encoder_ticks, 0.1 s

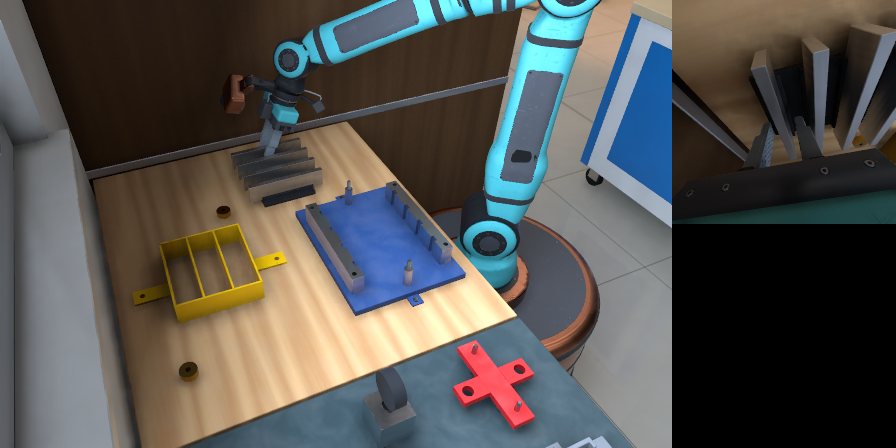R joints 57 -8 124 19 46 -47, 403 -430 45, 37 -14 -92, 36 93 0, 31. Camera 1054 467 765, -53 -54 -66, -71 70 0
2695,1959,3461,2262,2574,1513,31

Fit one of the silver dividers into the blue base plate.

2695,1962,3465,2264,2567,1511,31
